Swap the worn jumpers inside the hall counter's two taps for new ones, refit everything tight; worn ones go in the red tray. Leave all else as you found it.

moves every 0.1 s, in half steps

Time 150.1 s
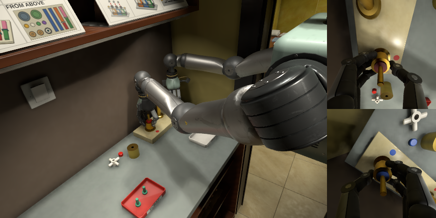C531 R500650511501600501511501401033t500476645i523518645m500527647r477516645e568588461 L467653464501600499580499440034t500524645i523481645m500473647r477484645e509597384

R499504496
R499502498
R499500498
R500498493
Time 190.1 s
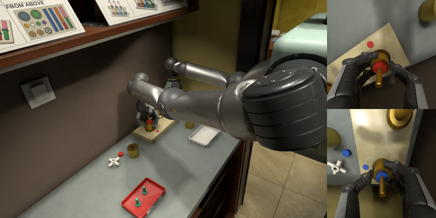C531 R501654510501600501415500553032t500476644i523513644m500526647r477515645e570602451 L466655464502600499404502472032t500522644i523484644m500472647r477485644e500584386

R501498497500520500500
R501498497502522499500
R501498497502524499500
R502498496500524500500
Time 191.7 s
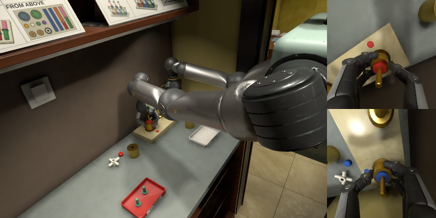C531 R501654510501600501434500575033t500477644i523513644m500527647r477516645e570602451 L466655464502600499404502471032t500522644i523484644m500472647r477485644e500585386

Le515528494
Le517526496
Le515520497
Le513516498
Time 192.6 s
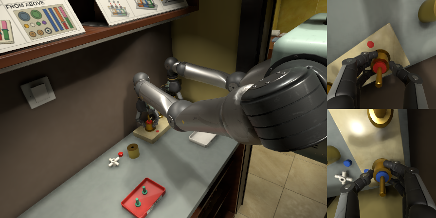C531 R501654510501600501434500575036t500475645i523513645m500528648r477517646e570602451 L466655464502600499404502471035t500524644i523483645m500471648r477484645e506594384

Rt500500499i500501499m500501499r500501499 Lt500500499i500499499m500500499r500499499
Ri500502500m500501500r500502500 Lt500501500i500499500m500499500r500499500
Rt500496500i500508501m500505500r500507500 Lt500505500i500493500m500495499r500494500
Rt500491500i500519502m500508500r500515501 Lt500511500i500485501m500492499r500484501
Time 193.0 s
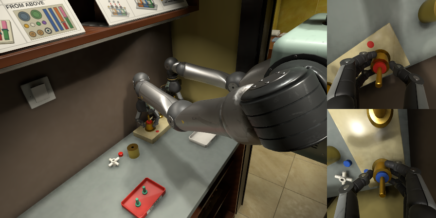C531 R501654510501600500434500575041t500472644i523518645m500531647r477521645e570602451 L466655464502600499404502471042t500527644i523479645m500468647r477480644e506594384

Rt500486500i500521502m500510499r500517501 Lt500514501i500482502m500490500r500480502
Rt500487500i500518501m500510499r500515500 Lt500513501i500484502m500490501r500483502
R501478497503496505500t500488500i500513500m500511499r500513500 L509496482501502502500t500512501i500487501m500489500r500487501
R501448497508488509500t500491500i500509500m500508500r500509500 L520492459504504502500t500509500i500491500m500493499r500492500
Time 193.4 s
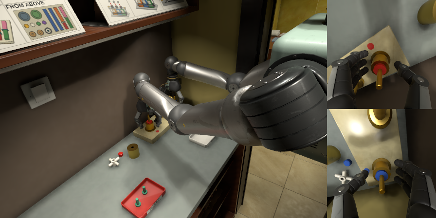C531 R501653510499600501433499575065t500459645i523538646m500542646r477538646e570603450 L467655463501600500404501471065t500540645i523461647m500457647r477461646e507597383

R510426486512476514500t500495500i500506500m500504500 L523488442505502504500m500497500r500495500
R524414468514464517500r500503500 L519486433505498507500m500501500
R542428452516458516500m500499500 L505486431506488508500
R554450438516456513500 L485488430505478507500m500502500
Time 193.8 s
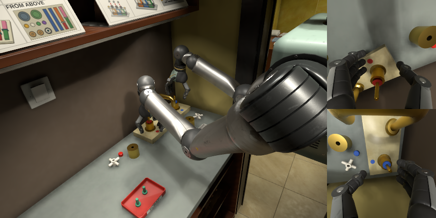C531 R507635503485598512417481552073t500455645i523543646m500545646r477544646e576614443 L470652448496600505406498467073t500545645i523456646m500455647r477456646e516614372

R564484427513456508500 L465488432503468505500
R566518416509458503500m500499500 L449486433503458501500
R557550410507462495500 L440490435499450496500
R538574408502468489500 L438498438495448493500e461496476
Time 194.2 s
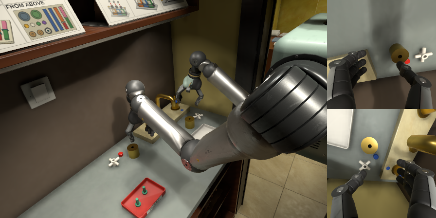C531 R520641485480597513405477523072t500455645i523543646m500545646r477544646e586628425 L458650434495600504422499438072t500545645i523456646m500455647r477456646e514619365

R513576418499476484500 L444510447494454492500
R492564435499482484500 L454518454493462490500
R485542461498490490500 L471516469494476492500
R493518483498496494500 L488508486498488497500
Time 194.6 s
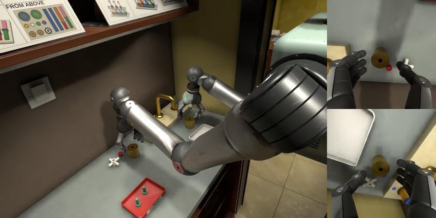C531 R519653473488599511402487513072t500455645i523543646m500545646r477544646e592632419 L449653425501600499439500421072t500545645i523456646m500455647r477456646e508618362

R501502494
hold
hold
hold
hold
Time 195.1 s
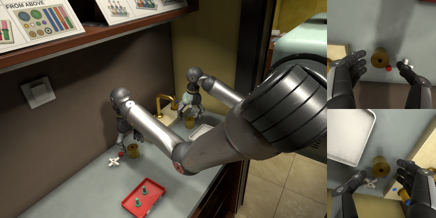C531 R519653472489599510402488512072t500455645i523543646m500545646r477544646e592632419 L449653425501600499440500420072t500545645i523456646m500455647r477456646e508618362

L502498499
hold
R501498502 L503498501
R499498503
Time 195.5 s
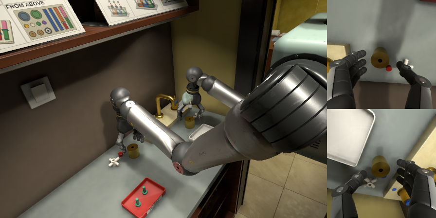C531 R518653473489599510402488512072t500455645i523543646m500545646r477544646e592632419 L449653425501600499440500420072t500545645i523456646m500455647r477456646e508618362

L503498501
hold
hold
R502520503492500488500t500501500i500499500m500499500r500499500 L502518499t500499500i500501500r500501500
R501540504484498477500t500505500i500496500m500496500r500495500 L500538500t500496500i500504500m500504500r500504500
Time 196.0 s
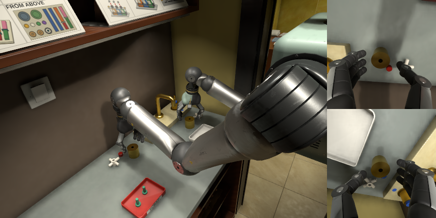C531 R518655473492599508401491513072t500455645i523543646m500544646r477544646e591631420 L449655425501600499440500420072t500545645i523456646m500455647r477456646e508618361

R499542503487498482500t500508500i500492500m500492500r500492500 L500544500t500492500i500508500m500508500r500508500
R501534502494498492500t500511500i500490500m500490500r500490500 L500536500t500489500i500510500m500510500r500510500
R503518501498500497500t500512500i500488500m500489500r500489500 L503518498t500488500i500511500m500511500r500511500
R503504498t500512500i500488500m500488500r500488500 Lt500488500i500512500m500511500r500512500
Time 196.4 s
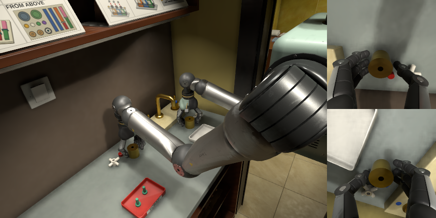C531 R518663474502600501401502512053t500464645i523534646m500535647r477534646e588629423 L449663426502600499440500420053t500536645i523466647m500465647r477466647e508619360

Rt500512500i500488500m500488500r500488500 Lt500488500i500512500m500512500r500512500
Rt500501500i500501500m500499500r500501500 Lt500498500i500500499m500501500r500500499
Rt500506499i500501500m500496499r500501500 Lt500494498i500499499m500504498r500499499
R502498499t500512497i500499499m500492498r500499499 L502496499t500488496i500501499m500508497r500501499
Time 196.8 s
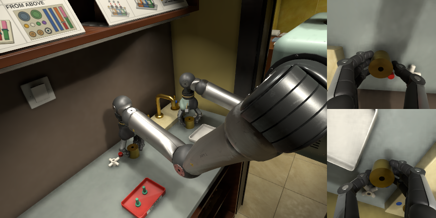C531 R518663474502600501401501512047t500468645i523528646m500533647r477528646e588629423 L449663426501600499440500420047t500531645i523472646m500467647r477473646e508619360

R502488499t500514496i500495499m500490498r500496499 L502476499t500487496i500504499m500510498r500504499
R504476502499500503500t500515496i500493499m500487498r500493499 L504450502t500486496i500506499m500513498r500506499
R515456514505498514500t500514496i500493499m500484497r500494499 L510434522501500502500i500505499m500515497r500506499
R522436528509494523500 L520424547m500516497
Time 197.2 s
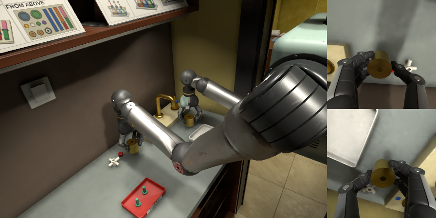C531 R519658475497600502401497511045t500471645i523525646m500534647r477524646e588629422 L450654428501600500440500420045t500529644i523475645m500466647r477475646e508617362

R518420553511494526500t500514496i500495499r500496499 L531418569502500503500t500487497
R504412575510496522500 L535420578
R478410584509500516500 L536424587
R453418584506502508500 L539430588501502502500
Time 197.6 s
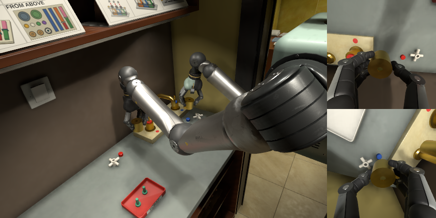C531 R519639490481598509402480508045t500471645i523524646m500533647r477524646e583625426 L457637445499600500440500420045t500529644i523476645m500467647r477475646e507606374

R435436582502504499500 L541444581
R430452578499504491500 L541458574502500499500
R440476561495504486500 L534482557
R453496545494504485500 L526504541499500498500
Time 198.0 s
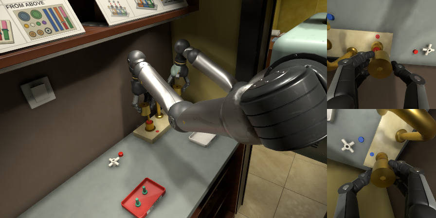C531 R506630506485598509402484510045t500471645i523524646m500533647r477524646e572608445 L464629460500600500440500420045t500529644i523476645m500467647r477475646e508594385

R476520519493502483500 L514530517
R492538503493502483500 L507546503
R501552497494500485500 L501556494501500497500
R502554496495500489500 L499552496
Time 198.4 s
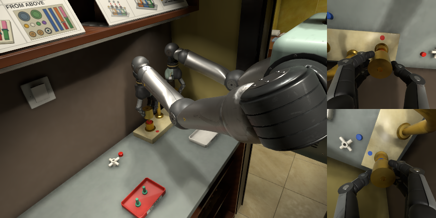C531 R502637511499600502401499512045t500471645i523524646m500533647r477524646e569600452 L467638464501600499440500420045t500529644i523476645m500467647r477475646e508594385

R502536496 L501532497
L502506496500500500500
R502496496
hold
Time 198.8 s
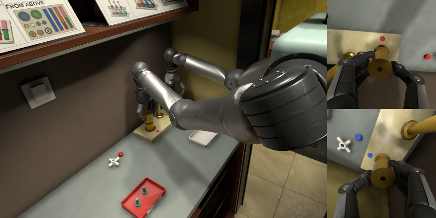C531 R502643511501600501401501512045t500471645i523524646m500533647r477524646e569600452 L467643464501600499440500420045t500529644i523476645m500467647r477475646e508594385

hold
hold
L501498497
hold
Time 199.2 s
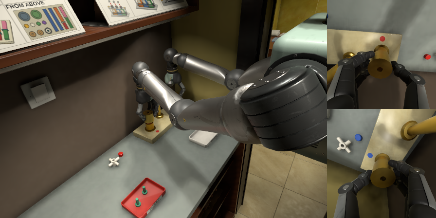C531 R502643511501600501401501512045t500471645i523524646m500533647r477524646e569600452 L466643464501600499440500420045t500529644i523476645m500467647r477475646e508594385

hold
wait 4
L501498494
R501496494
L501496494
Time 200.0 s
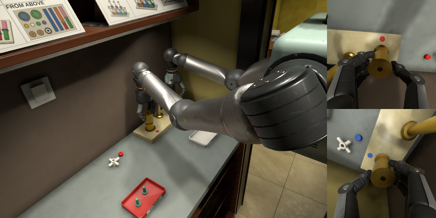C531 R502643511501600501401501512045t500471645i523524646m500533647r477524646e569600452 L466643464501600499440500420045t500529644i523476645m500467647r477475646e508594385

hold
hold
hold
L501498494
R505498497 L502498492
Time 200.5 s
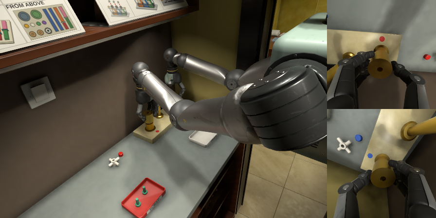C531 R502642510501600501401501512045t500471645i523524646m500533647r477524646e569600452 L466643464501600499440500420045t500529644i523476645m500467647r477475646e508595385

R505500497 L502500492500498500500
R504502495 L501502494500492500500
R502504496500494500500 L502504496500486500500
R501506497500482500500 L502502496500484500500
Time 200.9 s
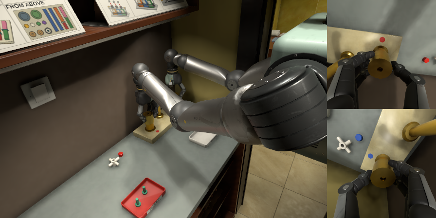C531 R502644510501600501401501510045t500471645i523524646m500533647r477524646e569601452 L467644463501600499444500417045t500529644i523476645m500467647r477475646e509595384

R502506499500474500500 L501502497500484500500
R500504500500476500500 L500502500500482500500
R499502498500484500500 L499502498501486502500
R499500496500492500500m500483496 L500500493501492502500
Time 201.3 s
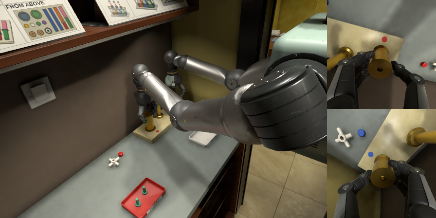C531 R502645511501600501400501493045t500471645i523524646m500533647r477524646e569600452 L466645464501600499455500411045t500529644i523476645m500467647r477475646e509595385

R501496494 L502498492500496500500
R504496492500498500500 L504500492
R505498494500496500500 L505500494500498500500
R505498497 L505498497
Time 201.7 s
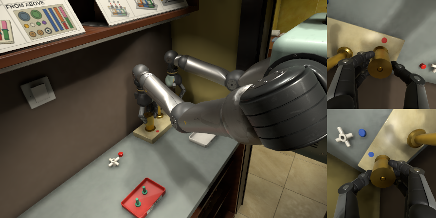C531 R502645510501600501400501491045t500471645i523524646m500533647r477524646e569601452 L467645463501600499457500410045t500529644i523476645m500467647r477475646e509596384

R506498498500498500500 L503496498500498500500
R504498499500498500500 L503496501500496500500
R503500501500490500500 L502500499500490500500
R501504497500480500500 L499504496500480500500
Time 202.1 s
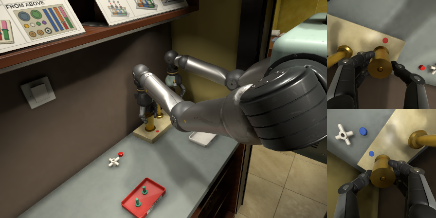C531 R502646511501600501401501485045t500471645i523524646m500533647r477524646e570600452 L467646464501600499463500407045t500529644i523476645m500467647r477475646e509596385

R499508496499472498500 L501506494500472500500
R501508497501470497500 L501506494500470500500
R502506499502478499500 L502508496500478500500
R501504497 L502508496
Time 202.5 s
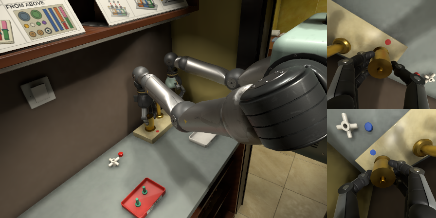C531 R502648511502600501405502468045t500471645i523524646m500533647r477524646e569599453 L467648463502600499480499402045t500529644i523476645m500467647r477475646e509596385

R502506496 L502506496
R502506496 L502506496
R502506496 L502508496
R502506496 L502508496
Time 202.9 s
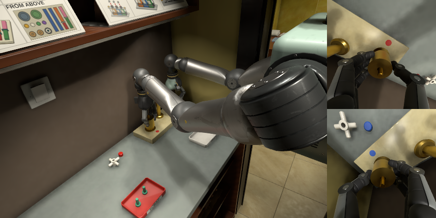C531 R502650511502600501405502468045t500471645i523524646m500533647r477524646e570600453 L467650464502600499480499402045t500529644i523476645m500467647r477475646e510596384

R502508496 L502506496
R501508497 L501506497
R502506499 L501506497
R503504498 L501506494
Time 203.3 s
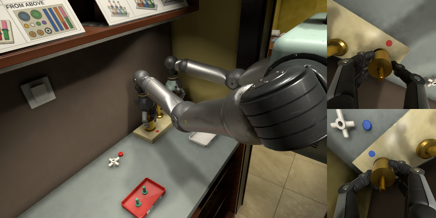C531 R502653511502600501405502468045t500471645i523524646m500533647r477524646e570600453 L467652464502600499480499402045t500529644i523476645m500467647r477475646e510596385

R502506496 L501508494
R502508496 L502508496
R502504496 L502504496
R502504496
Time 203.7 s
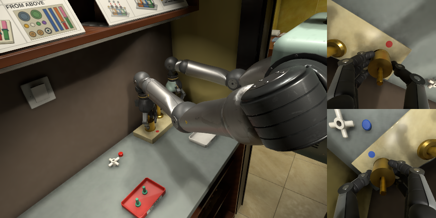C531 R502654511501600501405502468044t500471645i523524646m500533647r477524646e570600453 L467654463502600499480499402045t500529644i523476645m500467647r477475646e510596384

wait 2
R501498497500500500500
hold
L501500497
hold
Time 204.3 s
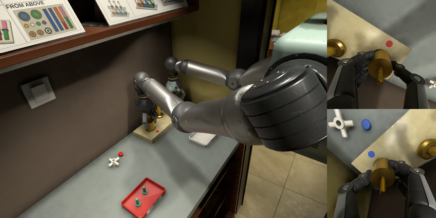C531 R502654511501600501405501468044t500471645i523524646m500533647r477524646e570600453 L467654463502600499480500402045t500529645i523476645m500467647r477476645e510596384

R502496496
hold
R502498499
hold
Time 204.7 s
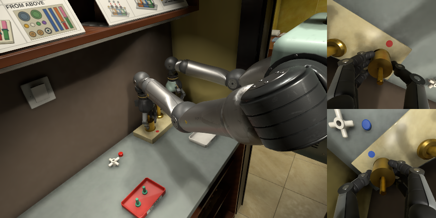C531 R502654511501600501405502468045t500471645i523524646m500533647r477524646e570600453 L467654463502600499480500402045t500529645i523476645m500467647r477476645e510596384

Rt500510498i500497499m500488498r500498500 L502502496t500490498i500502500m500510498r500503499
R502502496t500503500i500499500m500497500r500499500 L502502496498498501500t500497500i500501500m500503500r500501500
R502504496500498500500t500499500i500501500m500501500r500501500 Lt500501500i500499500m500499500r500499500
R502504496
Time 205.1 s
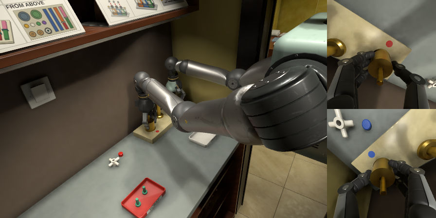C531 R502654511501600501405501467047t500469645i523524646m500534647r477524646e570600453 L467654463501600499481499402047t500531645i523476645m500466647r477475645e510596385

Rt500499500i500501500m500501500r500501500 Li500498500m500499500r500499500
Ri500501500r500501500 Lt500501500m500499500r500498500
R502496496500492500500t500497500i500504500m500503500r500504500 L502496496500508500500t500503500i500496500m500497500r500496500
R502488496500462500500t500492499i500511500m500507499r500510500 L502488496502536499500t500508500i500491501m500493500r500490501
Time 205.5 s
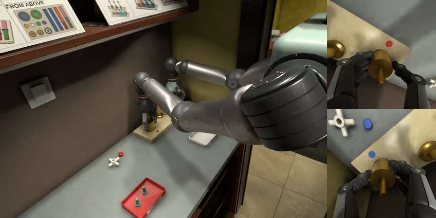C531 R502654511501600501408502461051t500467645i523528646m500536647r477527646e571600453 L467654464501600498475499403051t500533645i523473645m500464647r477472646e510596385

R501482497499432498500t500489500i500514501m500509500r500513501 L501480494502564499500t500511500i500487501m500491500r500488501
R501478497499420498500t500488500i500514501m500510500r500514501 L499478496502576499500t500512500i500486501m500489500r500486501
R501478494499418498500r500510500 L499480496502578499500i500490500m500493500
R501478494497420499500i500505500m500503500r500506500 L502480496502576499500t500505500i500494500m500497500
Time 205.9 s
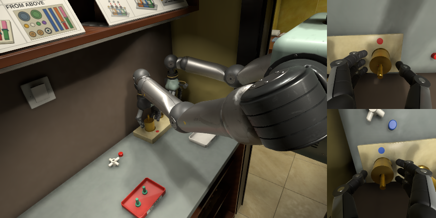C531 R502650511502600501446502416073t500456645i523542647m500546647r477542647e569596456 L467650463501600499426500432073t500544645i523458646m500453647r477458647e508596384

R502478496497426499500m500500499 L502480496502570499500m500501500
R502486496500456500500m500498500 L501486497500540500500m500502500
Rm500498500 L499494496500512500500m500503500
Rm500498500
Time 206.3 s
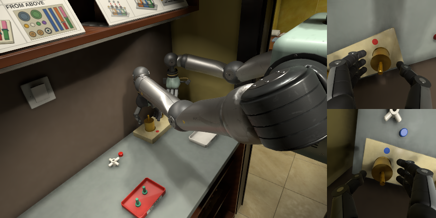C531 R502648511502600501471502404073t500455645i523543647m500545647r477543647e569593458 L467648464501600499411501454072t500545645i523457647m500455647r477457647e507595384

hold
R502496496500500500500 L502498496
hold
Lt500502500i500495501m500498500r500495500
Lt500510502i500482500m500490501r500482500
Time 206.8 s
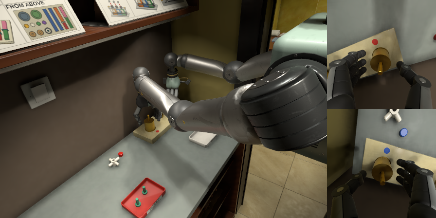C531 R502648511502600501471502404072t500455645i523543647m500544646r477543647e568593458 L467648463501600499411501454072t500546645i523456647m500456647r477456647e507595384

Lt500520502i500459494m500480501r500459494
Lt500523501i500454487m500475500r500453487
Lt500521499i500465486m500480499r500463484
Lt500513498i500481489m500489498
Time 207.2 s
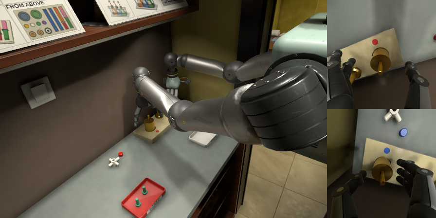C531 R502648511502600501471502404072t500455645i523543647m500544646r477543647e569593458 L467648463501600499411501454125t500571647i523406636m500428647r477405635e507595384

Lt500508498i500491493r500490492
Li500494495
Lt500502499
Rt500498501i500505500m500502501r500505500 Li500497498
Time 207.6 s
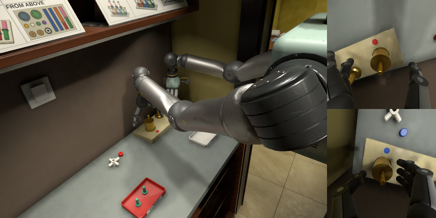C531 R502648511502600501471502404072t500454645i523544647m500544646r477544647e569593458 L467648463501600499411501454126t500575645i523398630m500426646r477398630e507595384

Rt500490502i500516500m500510502r500518500
Rt500481503i500536496m500520502r500541494
Rt500477501i500541491m500525500r500546487
Rt500479498i500534488m500520498r500537484
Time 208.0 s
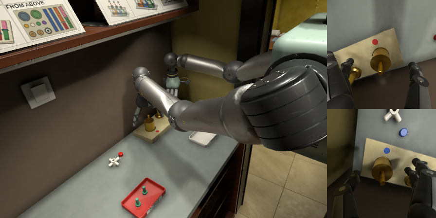C531 R502648511502600501471502404116t500435648i523582642m500568648r477587640e569593458 L467648463501600499411501454126t500575645i523397629m500426646r477398629e507595384

Ri500521489r500521488
Rt500492498i500513491r500511492
Rt500496499i500510492
Rt500499499m500500499 Lm500501500
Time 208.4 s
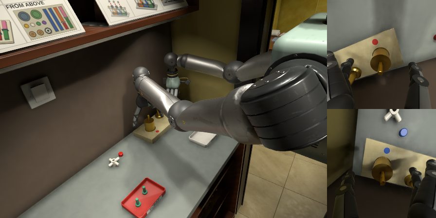C531 R502648511502600501471502404126t500425645i523600631m500574647r477602630e569593458 L467648463501600499411501454126t500575645i523397629m500426646r477398629e507595384

R502490496t500504500m500496500 L502486496t500496500m500504500
R502478496t500507500m500493500 L502468496t500493500m500507500
R501470494t500509500m500491500 L499462481500504500500t500490500m500509500
R503470493t500510500m500490500 L494470456500510500500t500489500m500510500
